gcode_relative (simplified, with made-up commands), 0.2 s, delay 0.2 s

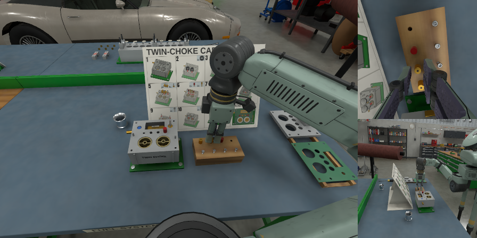R 562 -19 939, 0 0 -100, -99 -11 0, 20. Base. Head 13 45. Camera 236 18 1316, 69 15 -70, 22 -98 0

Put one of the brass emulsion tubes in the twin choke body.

G91 G1 X-0.2 Y0.2 Z-3.2
